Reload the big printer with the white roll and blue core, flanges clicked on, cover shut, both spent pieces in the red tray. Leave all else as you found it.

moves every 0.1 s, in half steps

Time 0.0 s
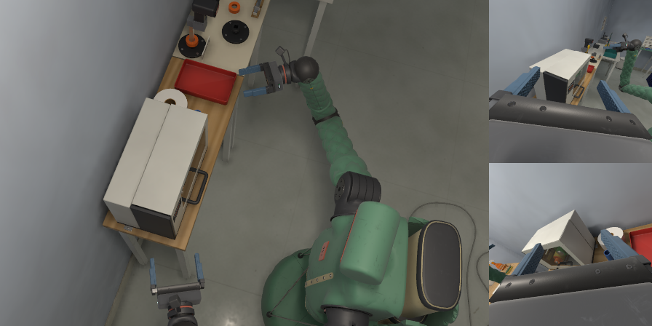C566 R520859481403515482489539591110e617967506 L473840331483513598598513515110e485950236

R502496497 L502498497
B499498500
B498492499
B495484499
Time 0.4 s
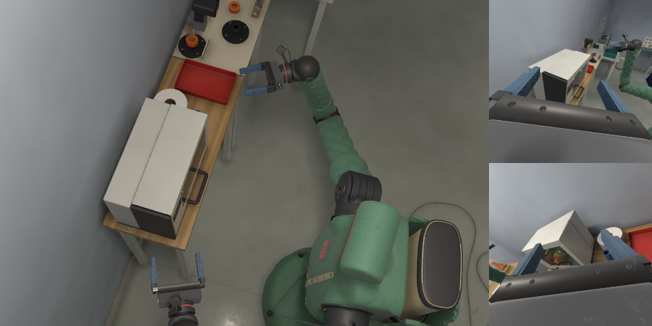C566 R521859483403515482489539592110e618967507 L473840333483513598598513515110e485950238

B493475498
B491468498
B488461497
B487454497
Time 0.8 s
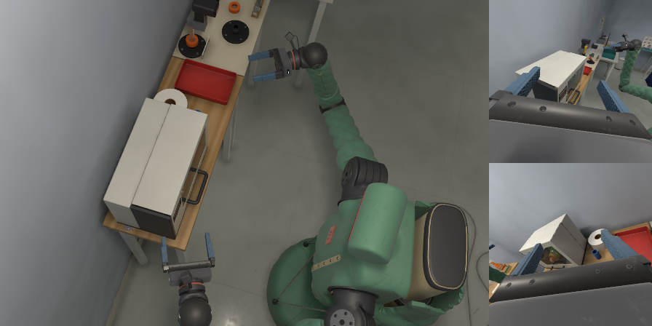C566 R527859495403515483490539592110e626967520 L480840346484514598598513514110e491950251

B486449496
B484444496
B482442495
B482440495
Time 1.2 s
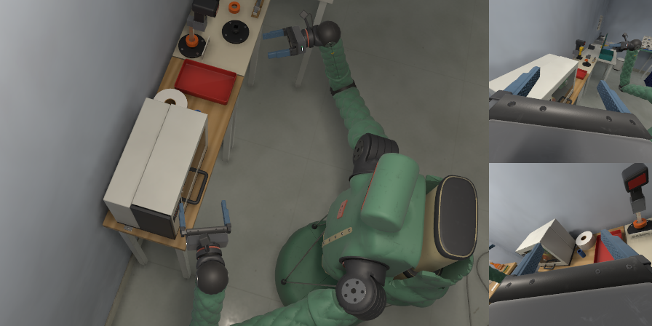C566 R542859522402515484491539592110e639967541 L492840374485514598598513513110e501950274

B482438495
B482438495
R501498498 B482440495
B484444496
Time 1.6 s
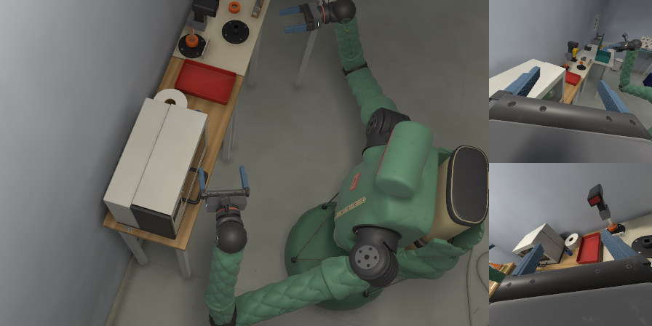C566 R557860548402515485492539592110e654967566 L505840400487514598598513511110e512950301

B485447496
B486452496
B487458496
B489463497
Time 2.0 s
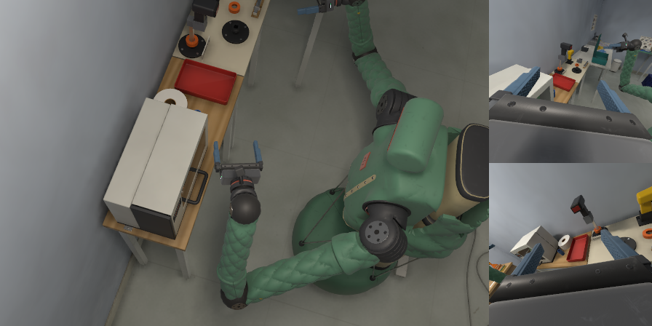C566 R569859567402515486493539592110e667967586 L515840420488514598599513510110e522950322

B492471498
B494478499
B496488499
hold
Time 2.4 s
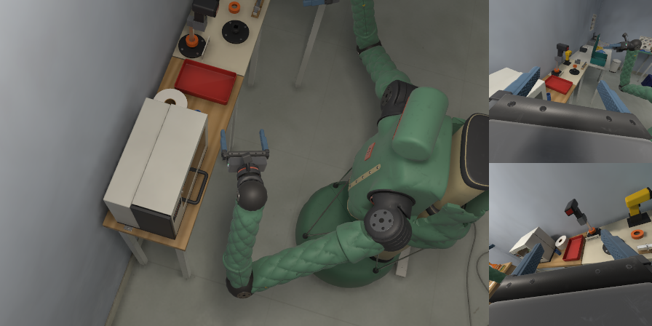C566 R574859575402515487493539592110e672967595 L519840428488514598599513510110e527951331

hold
hold
hold
hold
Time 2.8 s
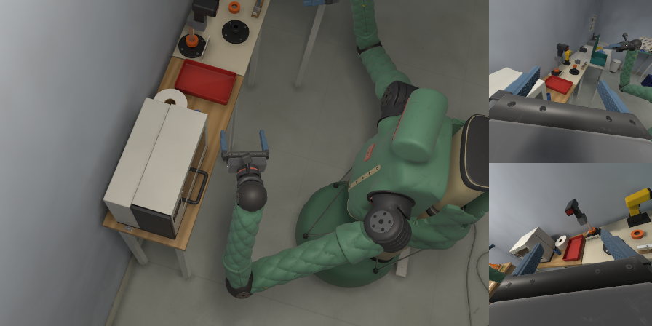C566 R574859575402515487494539592110e672967594 L519840428488514598599513510110e526950332

hold
hold
R501496496 L502498494500500500460
R493500488503498499500 L504498483
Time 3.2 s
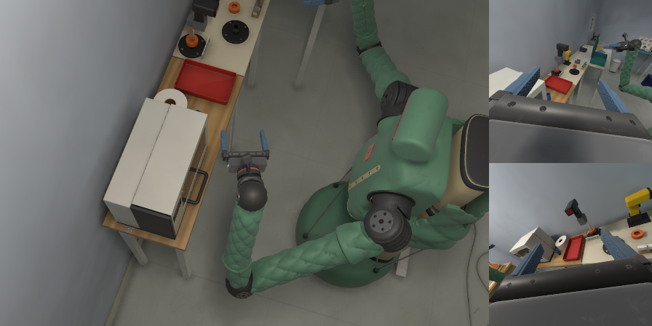C566 R573859575402515487493539592110e672967594 L519840427488514598599513510110e526950332

R481502478507498500500 L504498469
R464506464513496499500 L507498447
R452510450517494497500 L508498428
R440512439519494496500 L510498415e524514458
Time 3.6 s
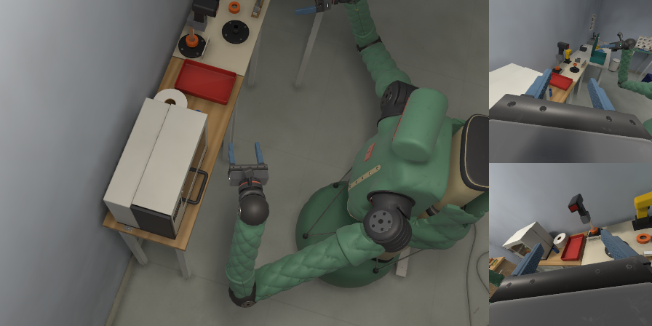C566 R564862566403518485491529595110e672963597 L520840415488514598599513510070e529951324

R431516431524492497500 L511496406e527516458
R428518429526490498500 L511498406e527514453
R428516429524490497500 L511498406e530514453
R424518426524490497500 L511498403e530514453
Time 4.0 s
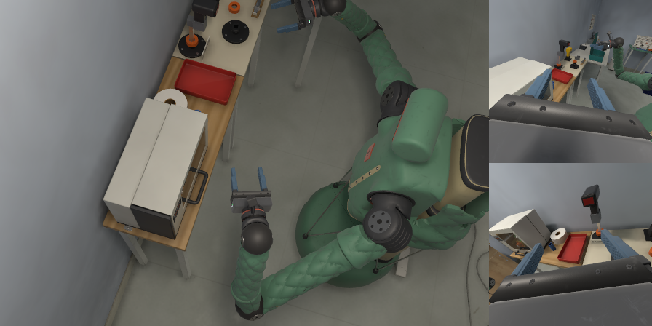C566 R550866553404523483486514598110e669951604 L522840397488514598599513510070e535954313

R429516427524490497500 L511496406e528512459
R434518430523492499500e458426529 L509498419e525510466
R442514439520492499500e443450517 L508498435e520508477
R444518437521492497500e409488496 L506498448
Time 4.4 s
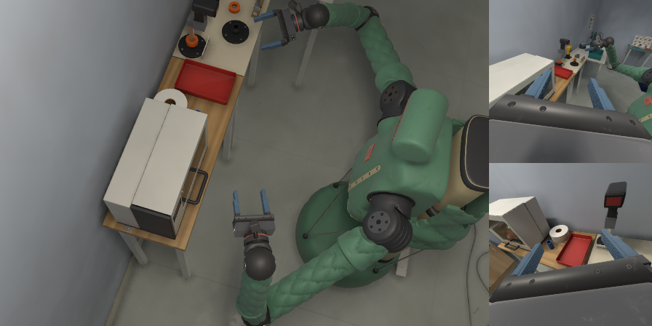C566 R533871537406528481479496598110e660936610 L524840378488514598599513510070e541955305

R440522428524490497500e383506480 L505498460
R439522419527490496500 L502498475
R444524416527490496500 L503498488
R449526415526490498500
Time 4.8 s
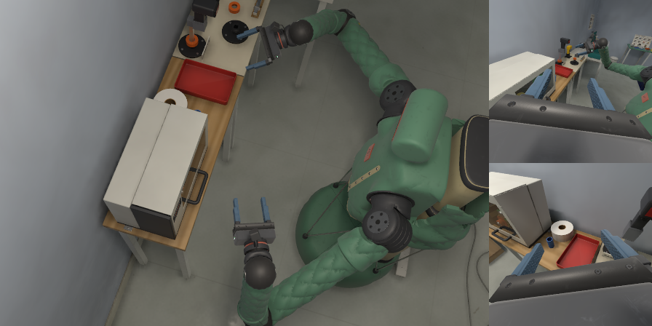C566 R520877520408535481472477593110e635936606 L524840374488514598599513510070e542956303

R453528412527490496500
R457530410527490496500
R463532409527490496500
R467536407527490496500
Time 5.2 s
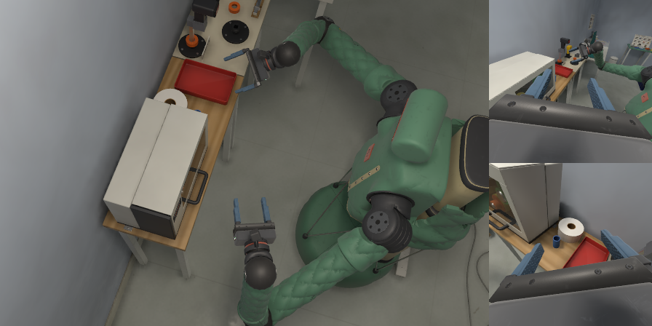C566 R510884500411541482464460584110e613937597 L524840374488514598599513510070e542955303

R470534409527490496500
R476536408527490496460
R479538406527490496460
R484538407527490496460
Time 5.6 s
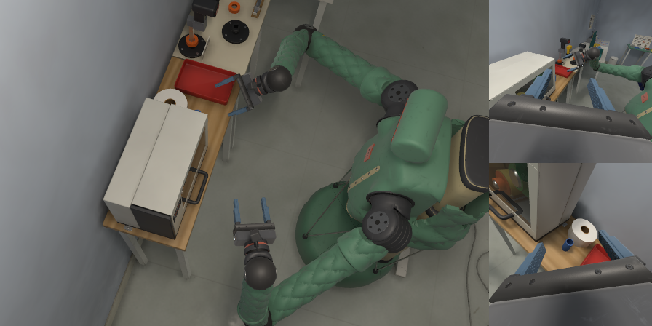C566 R504892482413546484458447573102e594937585 L524840374488514598599513510070e542955303

R488538407527490496460
R492540409527490496460
R493540408527490496472
R494538409525490495500
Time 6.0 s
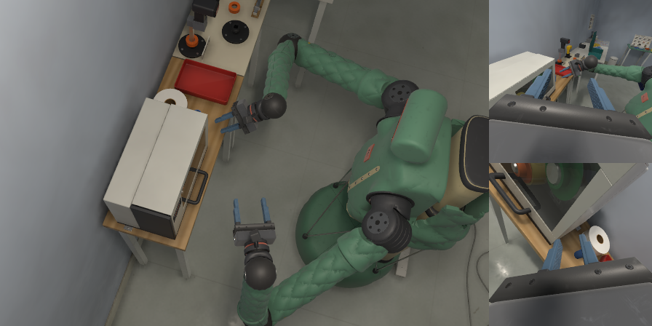C566 R501903459416552488451433555034e578935572 L524840373488514598599513510070e542955303

R494540409525490495500
R495542407524490497500
R497540406526490498500e441482431
R497540406527490496500e437442443
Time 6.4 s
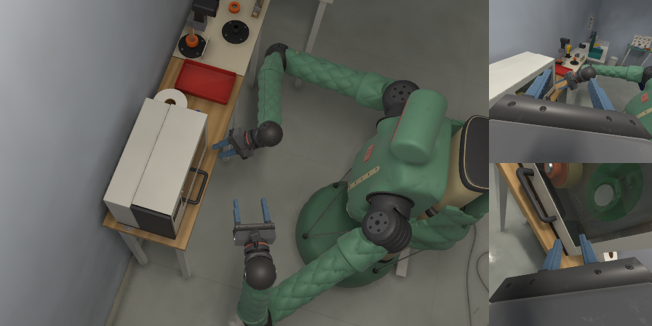C566 R500912438418556493445425537034e564932557 L524840373488514598599513510070e542955303

R497538408525490495500e437402454
R496534420522490496500e445406453
R496528432519492496500e453422451
R497522447514494497500e467454453
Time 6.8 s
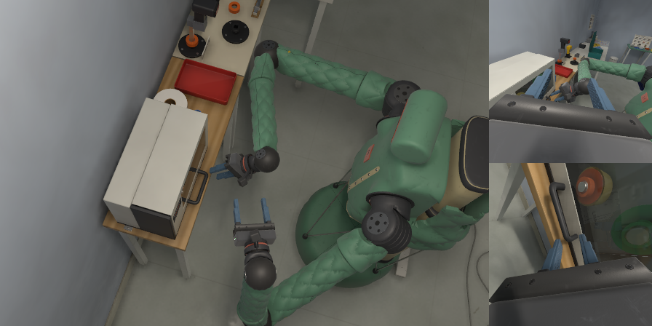C566 R498920421419559498442421521034e552912546 L524840373488514598599513510070e542955303

R500514464511496498500e479484464
R502508479e489500478
hold
R503496499500498500500
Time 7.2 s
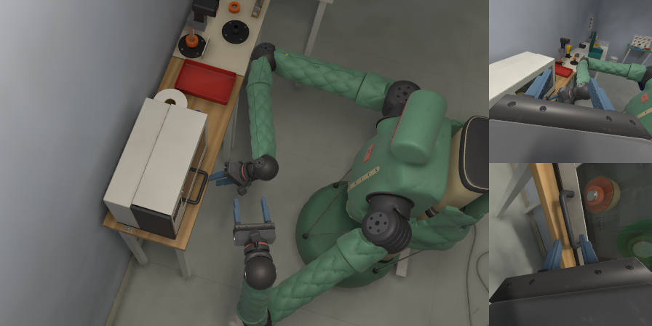C566 R498922417420560499441421518034e548909541 L524841374488514598599513510070e542955303

hold
R503496502500500500500
hold
R503498499
L505494503
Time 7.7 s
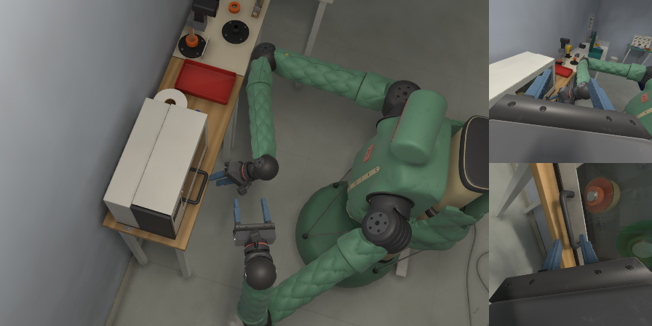C566 R498922417420560499441421517034e548909541 L524840373488514598599513510070e542955303

hold
hold
hold
R491506503
